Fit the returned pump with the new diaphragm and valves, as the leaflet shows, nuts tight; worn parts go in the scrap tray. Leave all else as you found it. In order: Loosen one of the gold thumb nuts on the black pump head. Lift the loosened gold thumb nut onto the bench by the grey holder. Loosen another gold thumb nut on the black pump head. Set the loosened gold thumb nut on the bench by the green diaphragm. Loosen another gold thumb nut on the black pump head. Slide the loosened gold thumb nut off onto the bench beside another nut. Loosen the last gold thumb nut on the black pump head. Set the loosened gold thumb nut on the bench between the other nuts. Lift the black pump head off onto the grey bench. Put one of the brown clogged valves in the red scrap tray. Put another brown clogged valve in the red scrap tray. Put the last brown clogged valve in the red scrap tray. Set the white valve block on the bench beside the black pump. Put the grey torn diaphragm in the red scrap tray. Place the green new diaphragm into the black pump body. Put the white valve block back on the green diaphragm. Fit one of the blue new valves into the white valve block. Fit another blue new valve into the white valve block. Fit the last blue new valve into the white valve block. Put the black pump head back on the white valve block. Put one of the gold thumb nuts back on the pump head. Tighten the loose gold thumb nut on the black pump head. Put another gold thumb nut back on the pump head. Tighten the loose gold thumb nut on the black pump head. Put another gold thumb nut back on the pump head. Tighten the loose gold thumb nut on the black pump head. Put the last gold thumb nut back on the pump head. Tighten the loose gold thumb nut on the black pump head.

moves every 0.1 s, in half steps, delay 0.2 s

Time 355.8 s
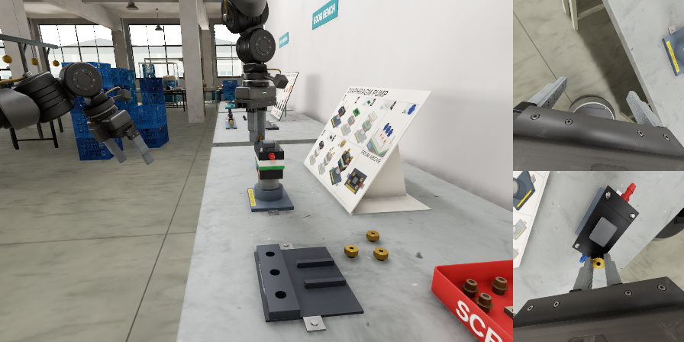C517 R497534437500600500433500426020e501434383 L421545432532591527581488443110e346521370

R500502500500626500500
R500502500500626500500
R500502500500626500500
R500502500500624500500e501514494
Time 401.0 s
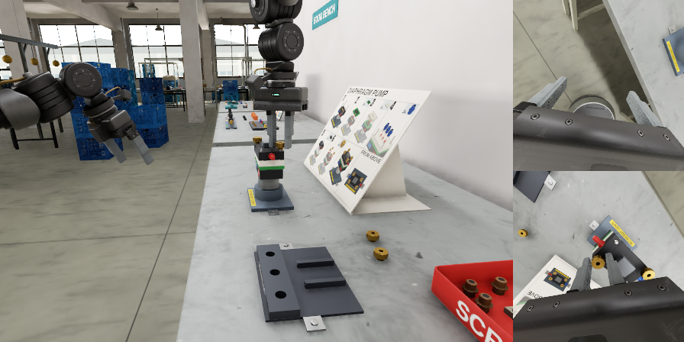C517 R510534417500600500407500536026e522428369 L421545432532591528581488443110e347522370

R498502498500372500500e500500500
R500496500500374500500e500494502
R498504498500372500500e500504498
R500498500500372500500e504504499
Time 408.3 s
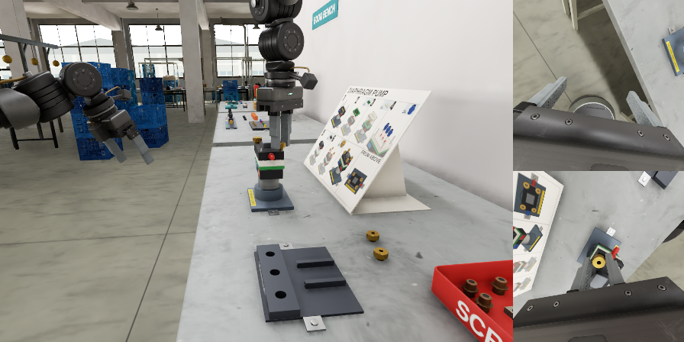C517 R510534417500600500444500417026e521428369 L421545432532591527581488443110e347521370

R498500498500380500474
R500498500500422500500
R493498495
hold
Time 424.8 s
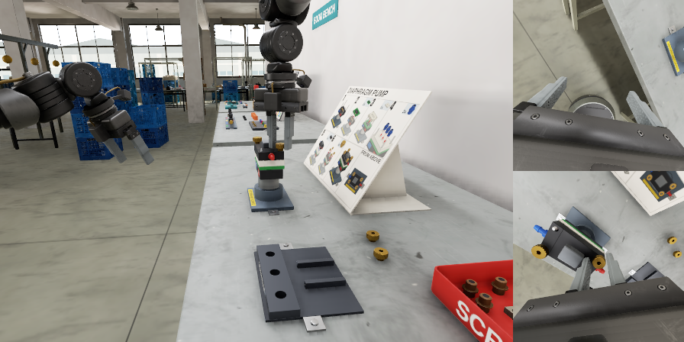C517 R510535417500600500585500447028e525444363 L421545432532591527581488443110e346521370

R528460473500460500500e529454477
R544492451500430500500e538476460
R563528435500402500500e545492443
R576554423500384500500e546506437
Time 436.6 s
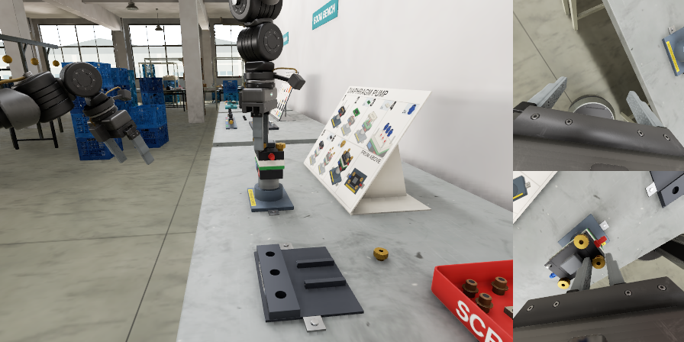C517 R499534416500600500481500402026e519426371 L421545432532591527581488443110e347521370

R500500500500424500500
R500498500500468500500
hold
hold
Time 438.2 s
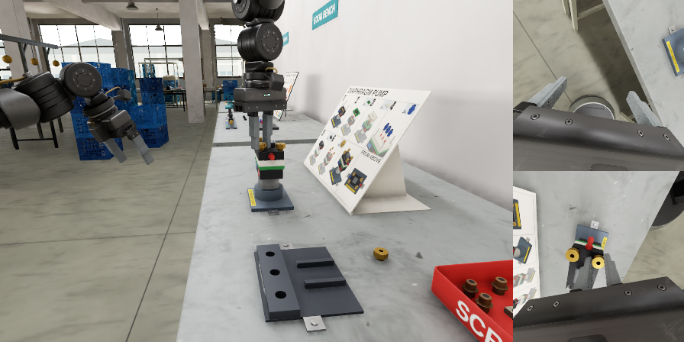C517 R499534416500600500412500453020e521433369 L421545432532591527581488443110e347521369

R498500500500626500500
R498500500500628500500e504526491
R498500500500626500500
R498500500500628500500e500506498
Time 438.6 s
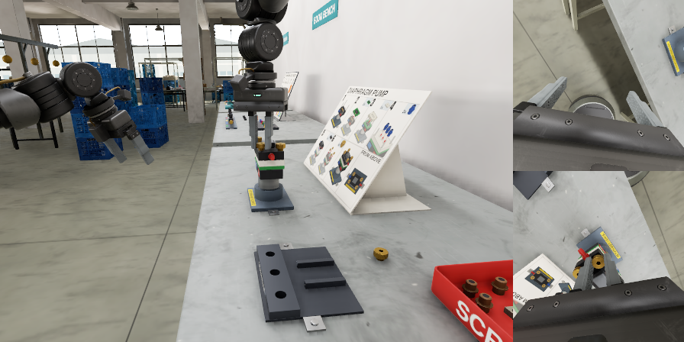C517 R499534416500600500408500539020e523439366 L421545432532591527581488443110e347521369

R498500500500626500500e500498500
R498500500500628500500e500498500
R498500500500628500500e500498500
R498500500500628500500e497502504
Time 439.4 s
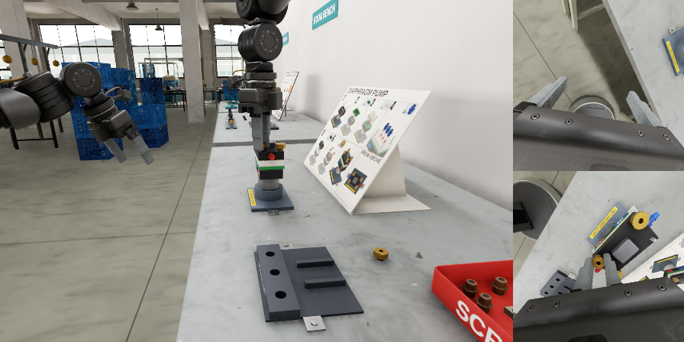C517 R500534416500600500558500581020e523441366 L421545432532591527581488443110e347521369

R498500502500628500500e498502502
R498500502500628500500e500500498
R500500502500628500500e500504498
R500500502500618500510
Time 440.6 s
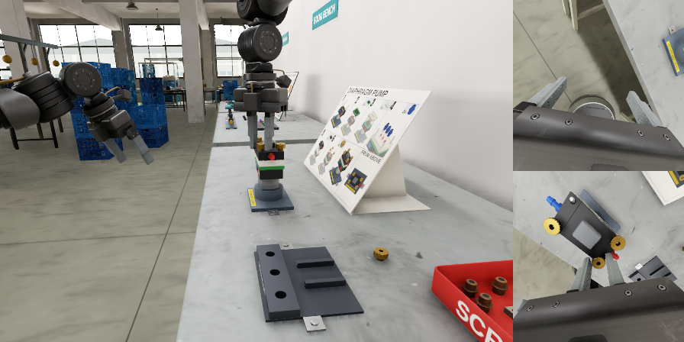C517 R499535416500600500592500460026e523443365 L421545432532591527581488443110e347521370

R500500500500372500500
R500498498500372500500e497468507
R500498500500372500500
R498498500500372500500e492466511
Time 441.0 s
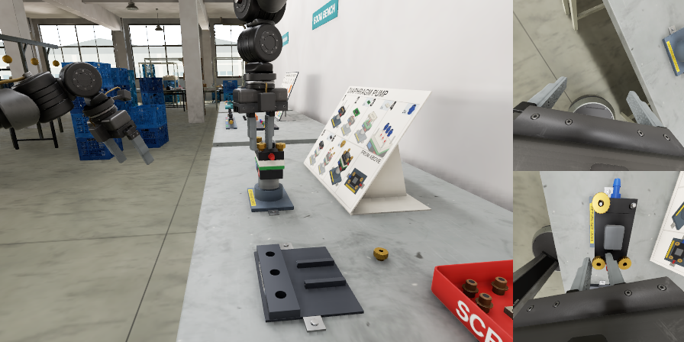C517 R499535416500600500589500546026e522438367 L421545432532591527581488443110e346521370

R498500500500374500500
R500498500500374500500e489468514
R500500500500374500500
R500500500500372500500e493480507 Le498498500
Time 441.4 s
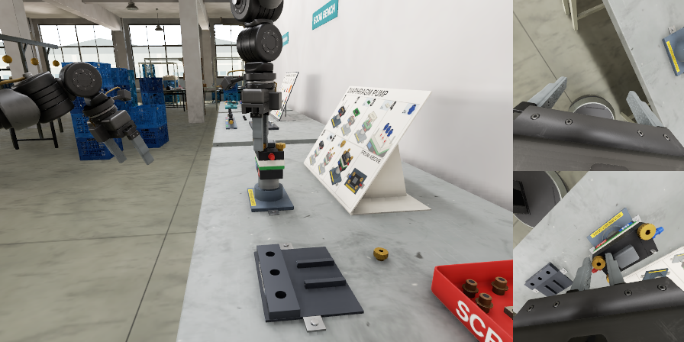C517 R499535416500600500519500598026e521431369 L421545432532591527581488443110e347521370

R500500500500374500500e495490505
R500500500500372500500e497494504
R500500500500374500500e500500500
R500498500500374500500e500502498
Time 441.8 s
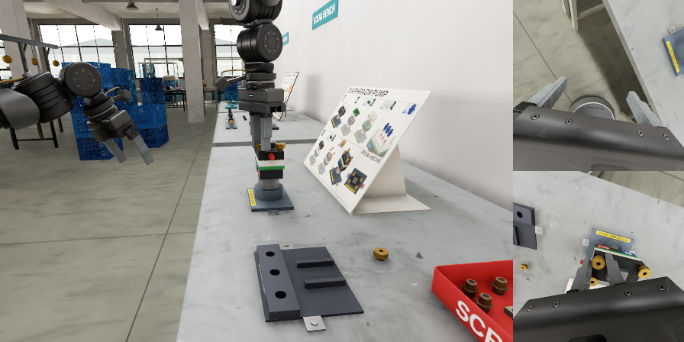C517 R499535416500600500435500576026e519427371 L421545432532591527581488443110e346521370

R500498500500374500500e502498498 Le500494498
R500500500500374500500e498498502
R500502498500372500500e502502500
R500500500500374500500e502500500
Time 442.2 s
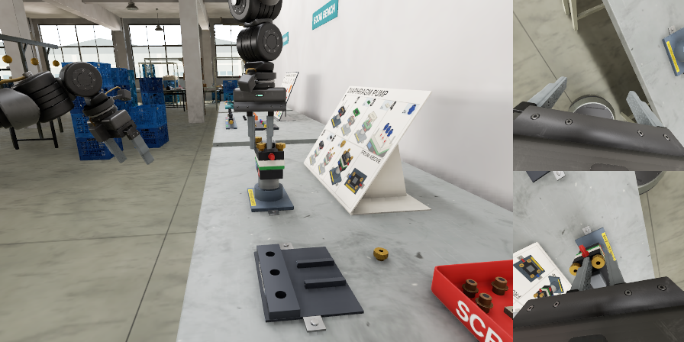C517 R499534416500600500400500497026e519426371 L421545432532591527581488443110e346521370

R500500500500372500500e502500500
R500498500500372500500e502500500
R500498500500372500500e502500500
R498500500500372502500e499496504
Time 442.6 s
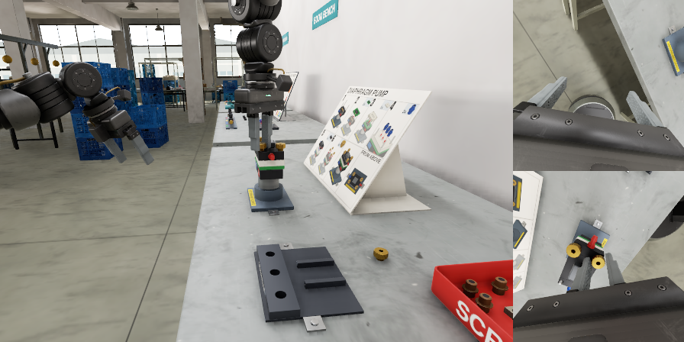C517 R499535416500600500440500420026e518427372 L421545432532591527581488443110e347522370

R498500500500372500500
R500500500500382500474
R500500500500422500500
hold
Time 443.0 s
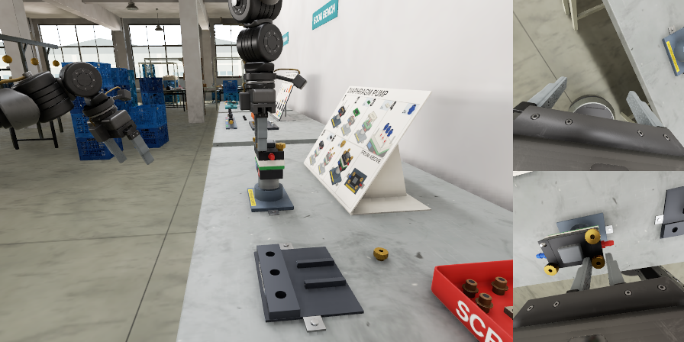C517 R499534416500600500525500403026e518425372 L421545432532591527581488443110e346521370

hold
R500500500500500500500
hold
R500500500
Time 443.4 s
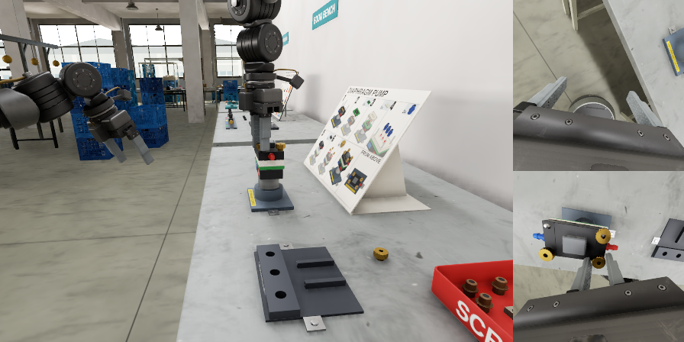C517 R499535416500600500547500412026e516423373 L421545432532591527581488443110e346521370

hold
hold
hold
R500500500500550500500
R500500500500600500500
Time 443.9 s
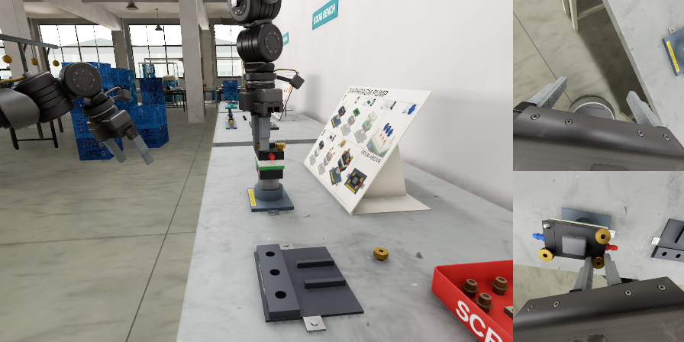C517 R499535416500600500547500412020e516423373 L421545432532591527581488443110e346521370

R500500500500624500500
R500500500500628500500
R500500500500628500500
R500500500500628500500
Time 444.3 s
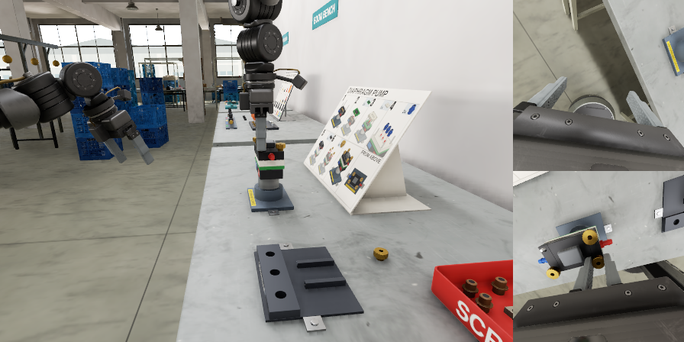C517 R499535416500600500494500400020e519427371 L421545432532591527581488443110e346521370

R500500500500626500500
R500500500500626500500
R500500500500626500500
R500500500500628500500
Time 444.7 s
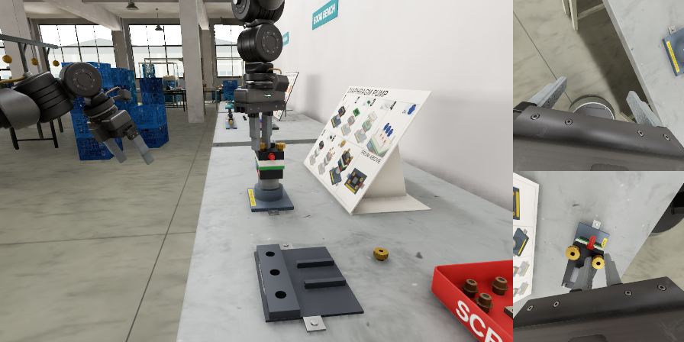C517 R499535416500600500418500443020e521434369 L421545432532591527581488443110e346521370

R498500500500628500500
R498500500500628500500
R498500500500628500500e500510498
R498500500500626500500
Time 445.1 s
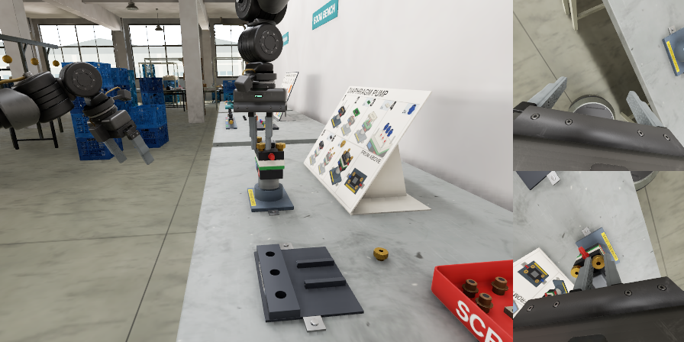C517 R499535416500600500404500528020e523440366 L421545432532591527581488443110e346521370

R498500500500628500500e500496502
R498500500500628500500e500498500
R498500500500628500500e500496502
R498500500500626500500e500498500
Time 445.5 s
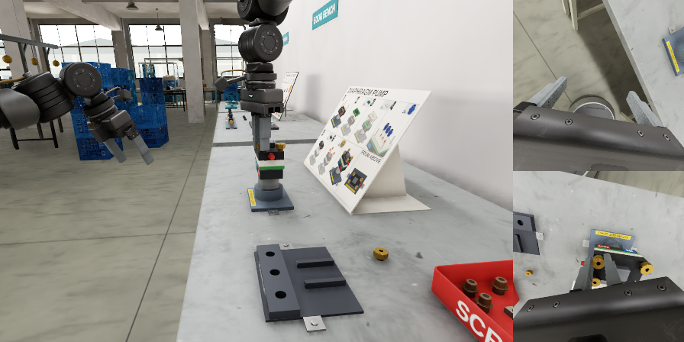C517 R500535416500600500462500593020e523442366 L421545432532591527581488443110e347521370

R498500500500626500500e500502500
R498500500500626500500e500498500
R498500500500628500500e500502500
R498500502500628500500e497498504
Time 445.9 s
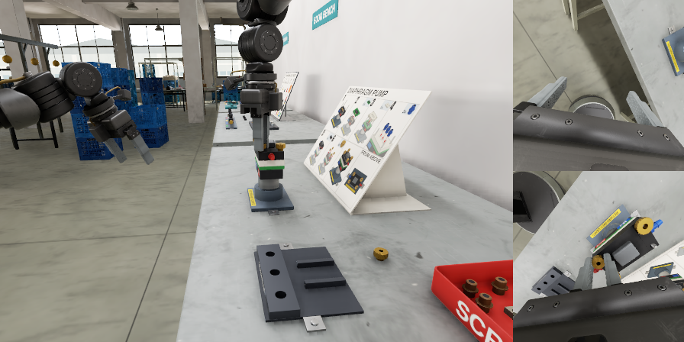C517 R500535416500600500549500587020e523442366 L421545432532591527581488443110e347521370

R498500502500626500500
R498500502500628500500e500500498
R500500502500628500500
R500500502500618500510
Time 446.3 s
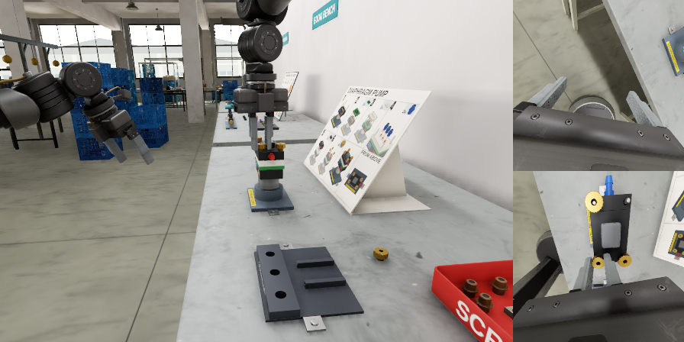C517 R499535416500600500599500516020e523442366 L421545432532591528581488443110e347521370

R500500502500576500506
R500500502500532500500
hold
R498500498500492500500
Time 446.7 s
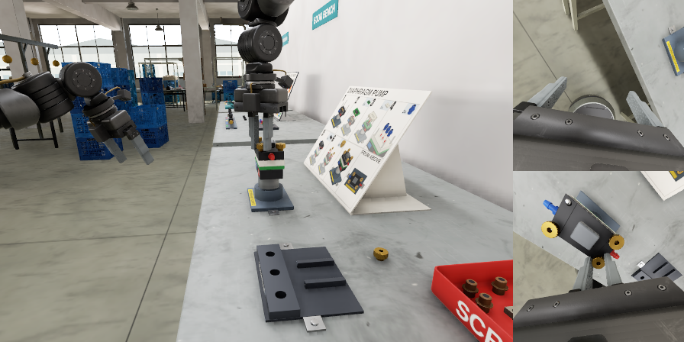C517 R499535416500600500582500443027e523445365 L421545432532591527581488443110e347521370

R500500498500450500500e502482502
R500500500500404500500
R500498500500378500500
R500498500500374500500
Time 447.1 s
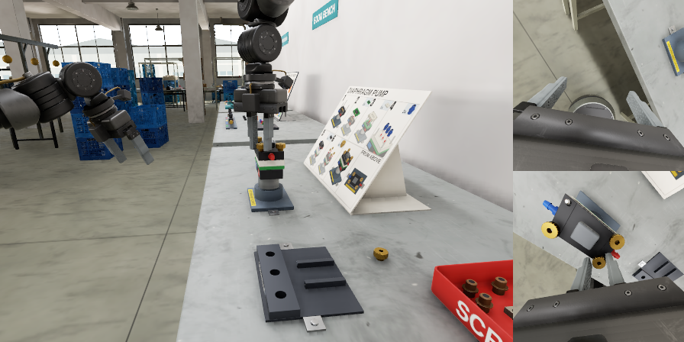C517 R499535416500600500587500451026e523444365 L421545432532591527581488443110e347521370

R500500500500374500500e496468509
R500500500500372500500
R500500500500372500500
R500498500500372500500
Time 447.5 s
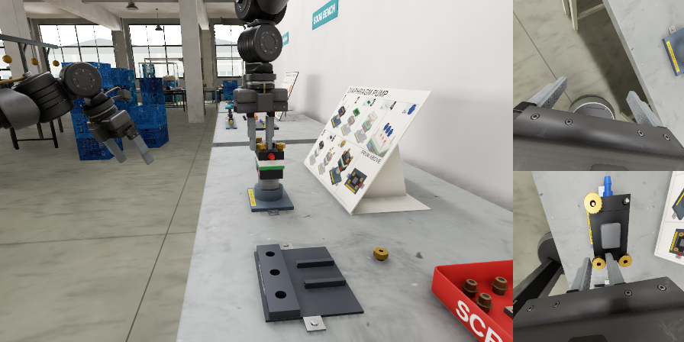C517 R499535416500600500593500536026e522438367 L421545432532591527581488443110e346521370

R500498500500374500500e492468511
R498498500500372500500
R500500500500374500500e487466514 Le502502500
R500498502500374500500
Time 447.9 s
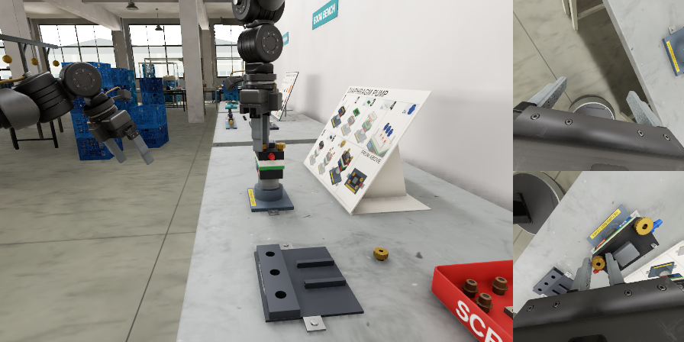C517 R499535416500600500530500596026e521432369 L421545432532591527581488443110e347521370

R500500500500374500500e493482507 Le500496500
R500500498500372500500e500498500 Le500496500
R500500498500372500500e502502498
R500500500500374500500e500500498 Le500502500
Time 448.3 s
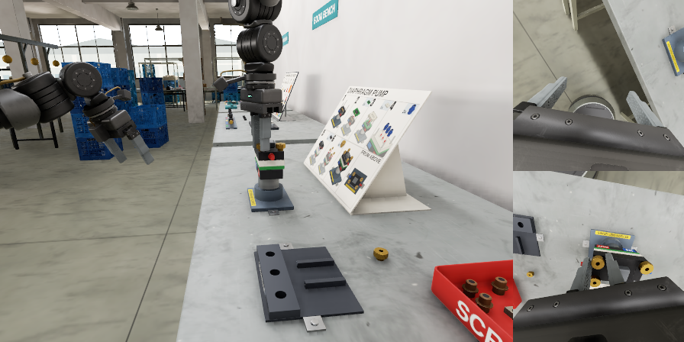C517 R499535416500600500444500583026e518427372 L421545432532591527581488443110e347521370

R500500500500374500500e502500498 Le500498500
R500498500500374500500e502500500
R500500500500374500500e500498502
R500500500500372500500e500498502
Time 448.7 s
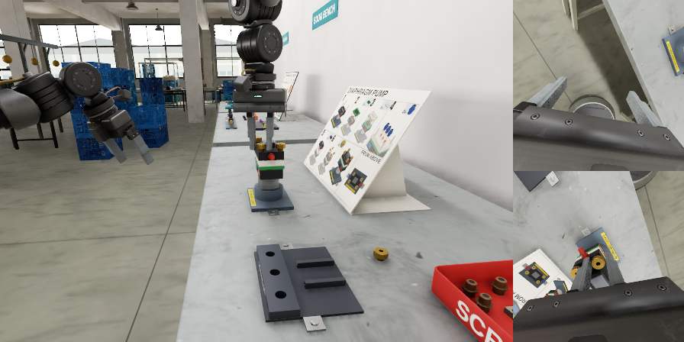C517 R499535416500600500400500508026e519427371 L421545432532591527581488443110e347521370

R500500500500372500500e502502500
R500500500500372500500e502502500
R500500500500374500500e500498502
R498500500500374502500
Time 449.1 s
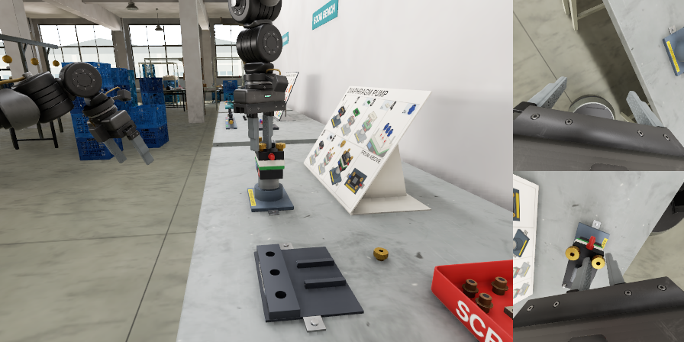C517 R499535416500600500432500427026e518427372 L421545432532591527581488443110e347521370

R498500498500374500500
R500498500500380500474
R500498502500422500500
R500500500500468500500
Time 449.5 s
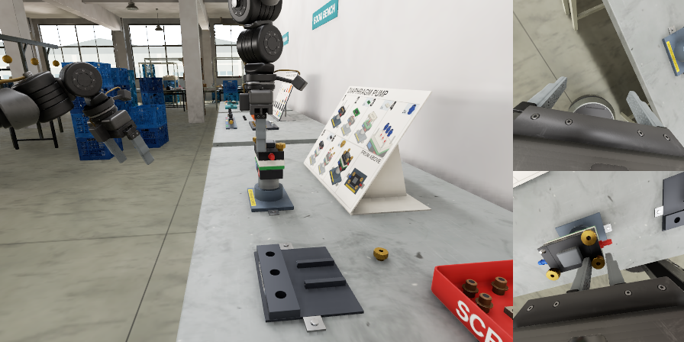C517 R499535416500600500514500401026e517424373 L421545432532591527581488443110e346520370

hold
hold
R500500500500502500500
hold
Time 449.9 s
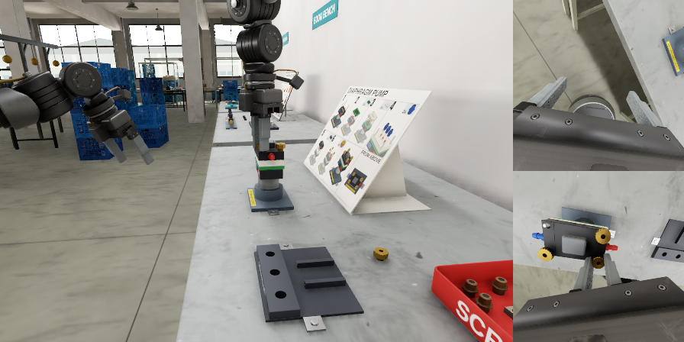C517 R499535416500600500548500412020e516422374 L421545432532591527581488443110e346520370

hold
R500500502500550500500
R500500502500600500500
R500500500500626500500
R500500500500628500500
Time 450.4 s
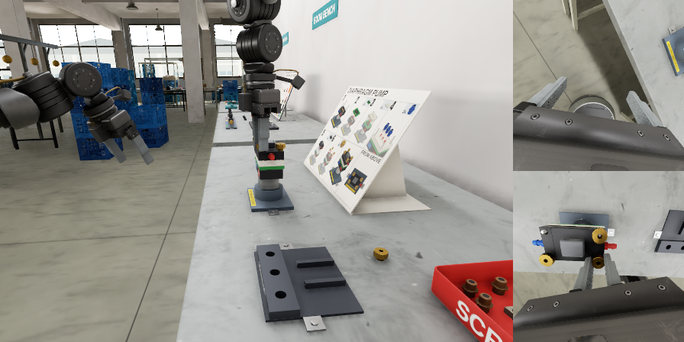C517 R499535416500600500527500404020e516423373 L421545432532591527581488443110e346520370

R500500500500628500500
R500500500500628500500
R500500500500626500500
R500500500500628500500
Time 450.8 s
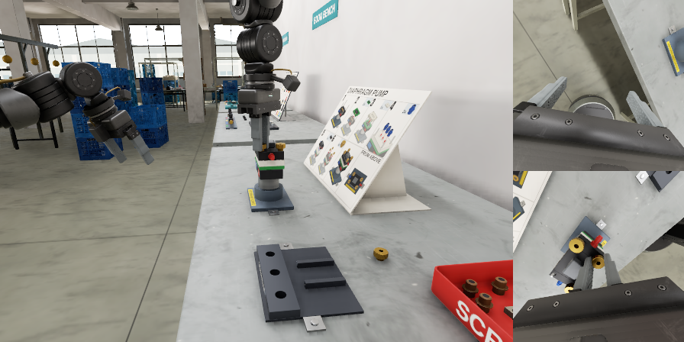C517 R499535416500600500442500418020e520429370 L421545432532591527581488443110e346520370

R500500500500626500500
R500500498500626500500
R498500498500628500500
R498500498500628500500
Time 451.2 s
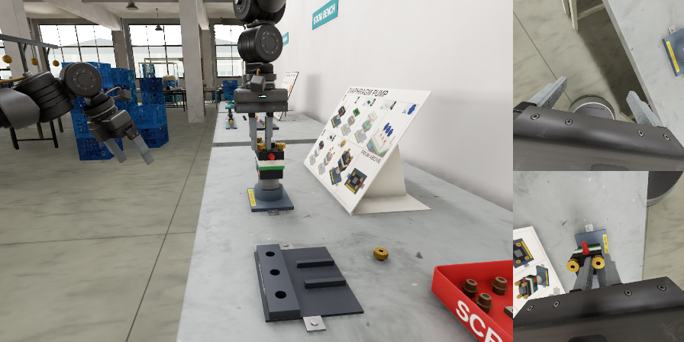C517 R499535416500600500400500495020e522436368 L421545432532591527581488443110e346520370

R498500500500628500500e504522491
R498500500500626500500e500508498
R498500500500626500500e500504500
R498500500500626500500e500496502
